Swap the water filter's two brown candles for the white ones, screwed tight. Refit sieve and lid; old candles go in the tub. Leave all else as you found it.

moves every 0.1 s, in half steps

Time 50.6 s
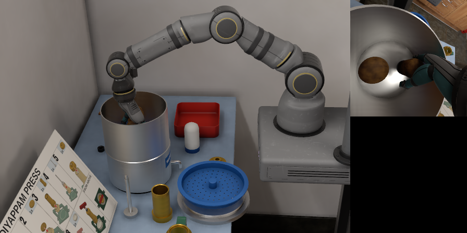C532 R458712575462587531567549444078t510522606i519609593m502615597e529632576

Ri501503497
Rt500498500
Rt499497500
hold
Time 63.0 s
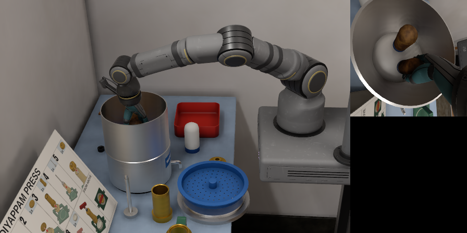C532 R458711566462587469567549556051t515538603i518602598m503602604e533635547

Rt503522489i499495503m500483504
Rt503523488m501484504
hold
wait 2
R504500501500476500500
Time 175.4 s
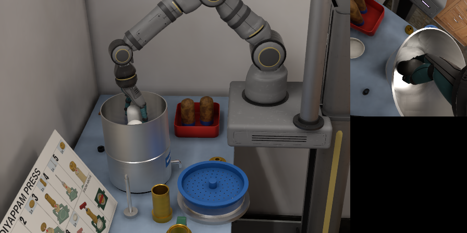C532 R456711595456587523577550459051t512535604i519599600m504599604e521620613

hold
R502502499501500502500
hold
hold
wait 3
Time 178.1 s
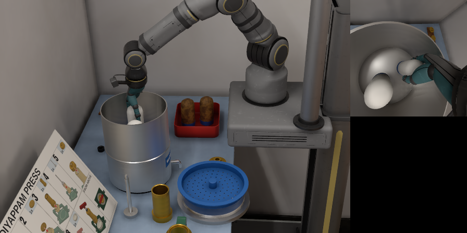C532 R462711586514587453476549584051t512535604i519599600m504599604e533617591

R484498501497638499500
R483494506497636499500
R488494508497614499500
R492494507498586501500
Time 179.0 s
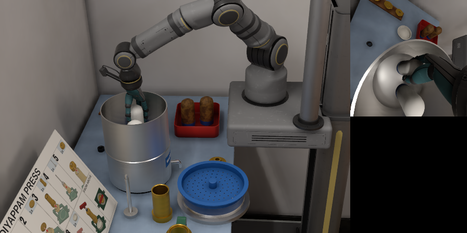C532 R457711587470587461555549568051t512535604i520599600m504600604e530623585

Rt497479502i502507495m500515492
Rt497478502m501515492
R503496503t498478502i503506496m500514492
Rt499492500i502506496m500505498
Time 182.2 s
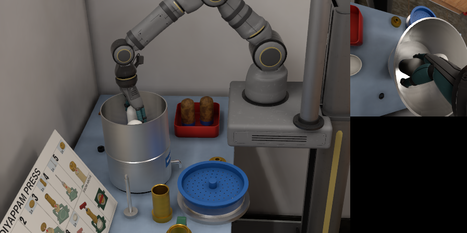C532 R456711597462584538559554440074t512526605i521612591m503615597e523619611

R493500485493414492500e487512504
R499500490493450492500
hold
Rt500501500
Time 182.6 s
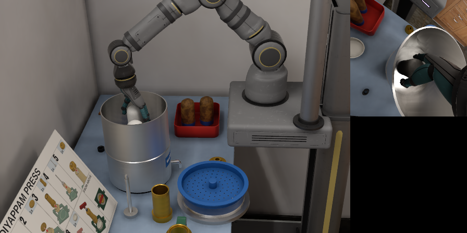C532 R456711595456587523577549459075t512526605i521612591m503615597e521621612

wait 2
Rt502489500i499491507m500487506
Rt500490500i498492506m500484508
Rt501509498i498492506m500484507
Rt501521496i498490506m500488503
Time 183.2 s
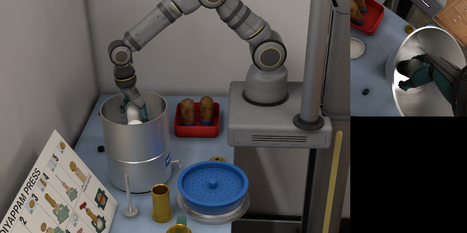C532 R456711595456587523577549459070t513520605i519604597m504601604e521621612

Rt502522496i499489506m500490502
Rt502515497i499489506m500488503
Rt502513496i499488505m500484503
Rt502516495m500484503
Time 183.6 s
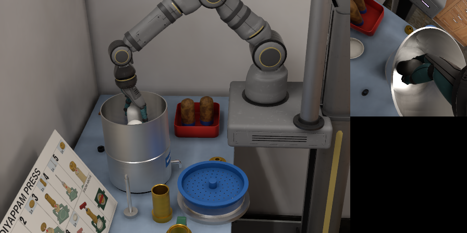C532 R456711594456587523577549459052t514533604i518598600m503598604e521621612

Rt502519493
Rt502522491
Rt501523490
Rt501524490
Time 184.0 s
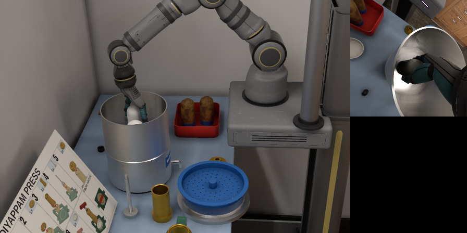C532 R456711594457587522577549459050t514535604i518598600m502598604e521621612

hold
R499500503501504502500
R502500506501524502500
R503500510501552502500
R508500512503588501500
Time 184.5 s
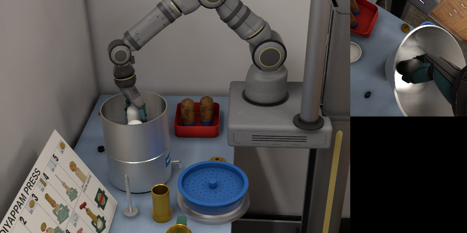C532 R456711595460587528570548448050t513535604i518599600m502598604e521621612

R513500513503616501500
R516500512501632502500
R520500508500636500500
R520500504502638499500
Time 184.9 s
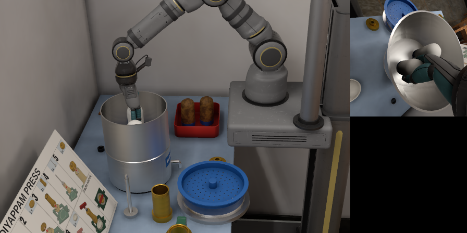C532 R460711598493588548512548413050t513536604i518599600m502598604e524619611

R521500500502638499500
R520500496502638499500
R518500492502638499500
R515500487501638497500
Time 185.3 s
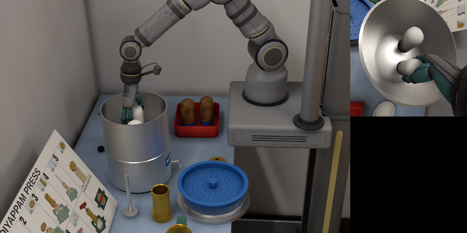C532 R465711596533588535440548436050t513536604i518599600m502598604e528615607

R512500486499638498500
R507500483499638498500e519494460
R503500482499638498500
R498500482501638497500
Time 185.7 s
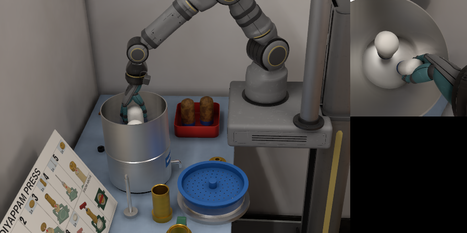C532 R467711592548588496413548505050t513536604i518599600m502598604e532614601

R494500483499638498500
R491500484499640498500
R485500486497640499500
R482500491497640499500
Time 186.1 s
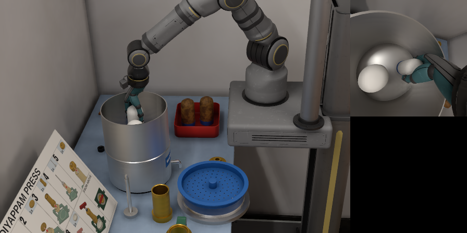C532 R465711587527588460450548572050t513536604i519599600m502598604e534616593

R481500493497638499500
R480500498497638499500
R480500502496634499500e486530463
R483500506496614501500
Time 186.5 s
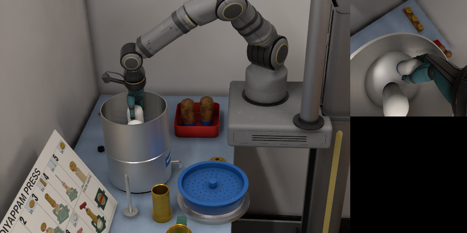C532 R460711586486587453524549584050t513536604i518599600m502598604e532620586

R487500506498586501500
R493500504498550501500
hold
hold
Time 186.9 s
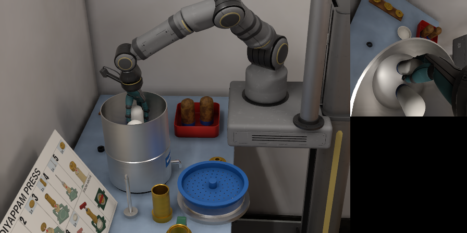C532 R458711587470588462555548568050t513536604i518599600m502598604e530623583

hold
Rt498497501i500503498m500507498
Rt495479502i502507495m500515492
Rt494477502i503506496m501515492
Rt495478501i503507495m501514492
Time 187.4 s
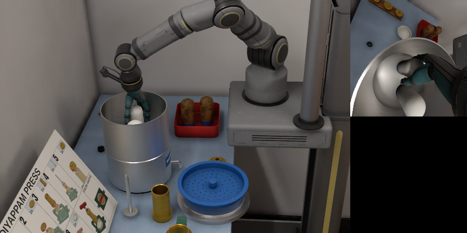C532 R457711587469587462554549568072t510522606i520604596m502610598e530623583

Rt500495500i501509493m501505498
Rt503508499i500507495
Rt504513499m501499502
Rt503511498i499500500
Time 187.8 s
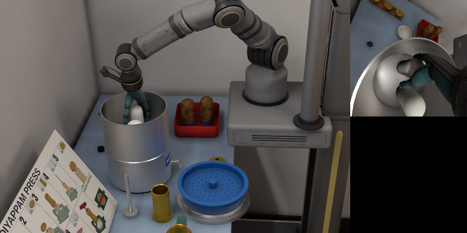C532 R457711587469587462554549568080t510521606i521613590m503615596e530623583

Rt502506499
hold
hold
R501498497493476504500
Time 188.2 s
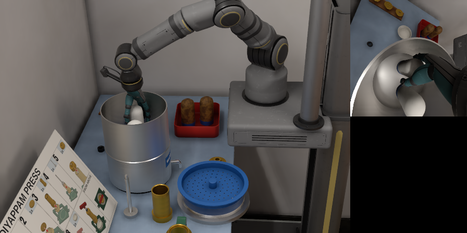C532 R457711587469587461554550568074t512527605i520611591m504615597e530623583

R503496495487448506500
R511496494489410504500t500499500
R518498496494384502500
R523498499499368503500
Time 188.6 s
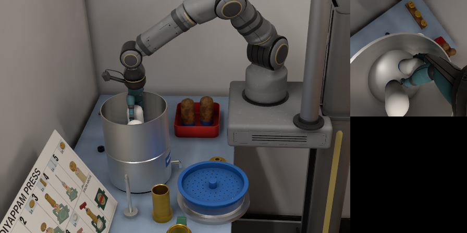C532 R461711585496584445506555583074t512526605i520611591m504615597e532619588

R525498505501362502500
R523500512500362500500t500501500
R519500515500362500500
R517500520500362500500
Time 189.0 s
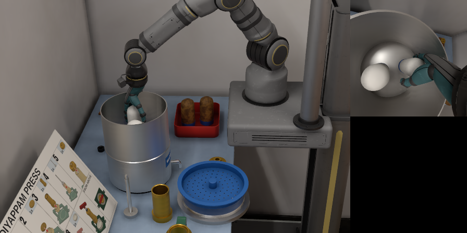C532 R466711587540584463439555557074t512527605i520611591m504615597e532616595

R514498523500362500500
R508498525500362500500
R502498527500362500500
R496500527500362500500
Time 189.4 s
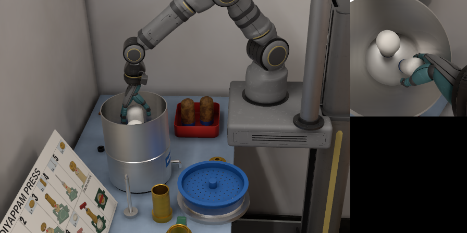C532 R468711593554584508417554488074t512527605i520611591m504615597e530615601

R492500526500362500500
R486500523498362501500e483508518
R483498520498362501500e482510516
R480500515500362500500
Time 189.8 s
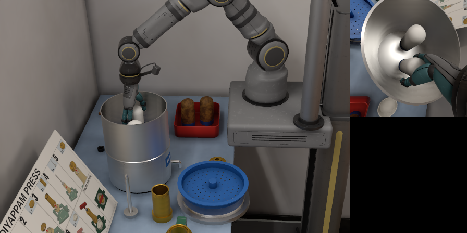C532 R465711598528584546457554428074t512527605i520611591m504615597e527616605

R476500510500360500500
R476500504500362500500
R477500499500362500500
R477500493501362502500
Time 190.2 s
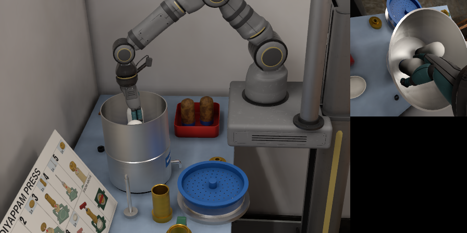C532 R459711599481584551529554421074t512527605i520611591m504615597e524619609

R478500490498366501500
R487500485494386496500
R493500485491414492500
R499500490493450492500
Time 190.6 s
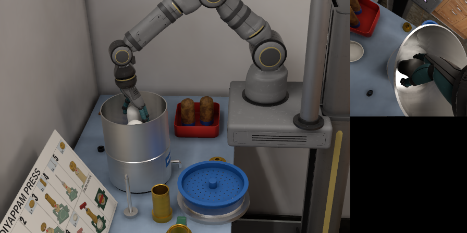C532 R456711595456586525575550456074t512527605i520611591m504615597e521620612

hold
hold
hold
Rt502486501i500494505m500493504
Rt500489500i499495504m500485508
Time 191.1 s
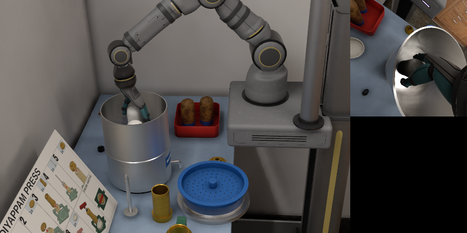C532 R456711595456587522577549459074t513525605i520611592m504614598e520621612

Rt500501500i499494505m500485508
Rt501520497i498492505m500488505
Rt501523497i499493505m500492502
Ri499492505m500492502
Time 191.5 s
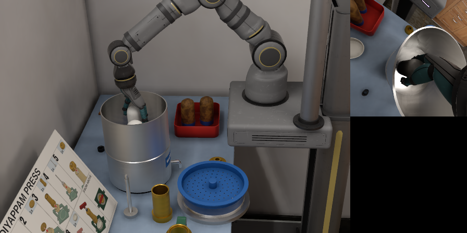C532 R456711595457587522577549459055t513533604i519602598m504601605e520621612

Rt501509497i499492504m499491502
Ri499490505m500488503
Rt500508497m500488503
Rt501513496
Rt502518493
Rt503522491
Rt503523490
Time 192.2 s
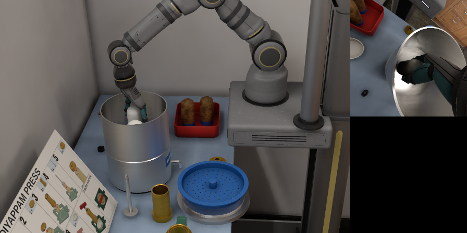C532 R456711595457588522577548459051t514535604i518599600m503599605e520621612

R499498503501504502500
R500498506501524502500
R503500510501552502500
R508500512500588500500
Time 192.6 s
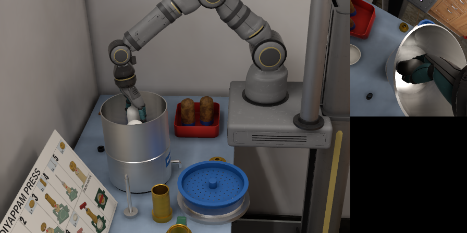C532 R456711596462587531567549444051t514536604i518600599m503599604e521621612

R513500513502616499500
R516500512502632499500
R518500509502638499500
R519500507500638500500
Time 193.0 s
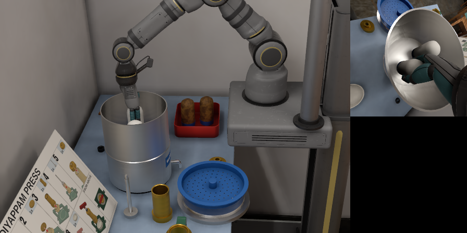C532 R461711598499587549503549413051t514536604i519600599m502599605e523619611

R520500502500638500500e527482474
R520500496502638499500e528482470
R517500493502638499500
R515500489502638499500
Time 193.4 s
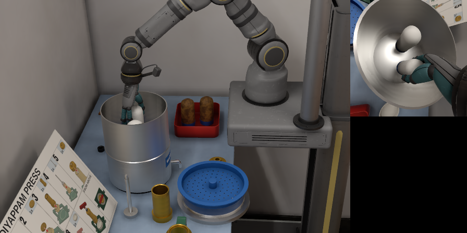C532 R465712596537587532434549443051t514536604i519600599m503599605e528616606

R513500487501638497500
R508500485499640498500
R503500484499640498500
R499500484499638498500
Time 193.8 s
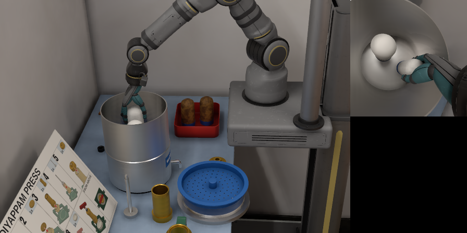C532 R467712591548587491414549515051t515536604i519600599m503599604e532614601

R494500483499638498500
R491498486499638498500
R487498487499640498500t500512495
R485498492499640498500t499513494e497522453
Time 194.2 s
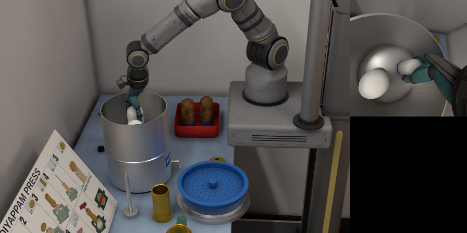C532 R464712587523587457458549576052t515535604i519599600m503599605e533616593

R482498495499638498500t498515494
R481498500497638499500t498518493
R482498502498634501500t499522491
R487498504498614501500
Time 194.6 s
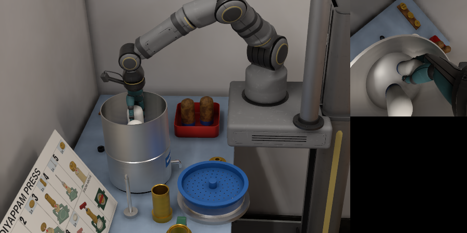C532 R459712587482587455531549582051t512535604i519599600m503599605e532621585

R489498506498586501500
R495498504498550501500
R499498503498522501500
hold
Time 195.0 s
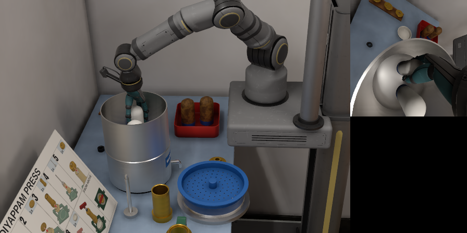C532 R457712587470587462555548568051t511535604i519599600m503599604e530624583

hold
Rt500501500i501505497m500508497
Rt497477502i502507495m500516492
Rt498475502i502506496
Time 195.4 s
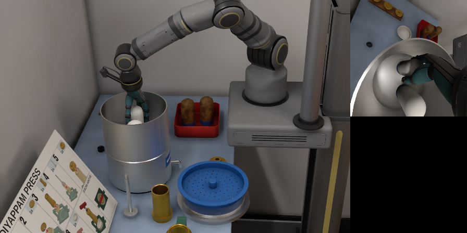C532 R458712587469587462555549568067t510526606i520603597m503609600e530623583

Rt498475501i502506496m500513492
R500500500498500501500t499491500i501506496m500505498
Rt500503500i500506496m500500501
Rt502513500i499506495
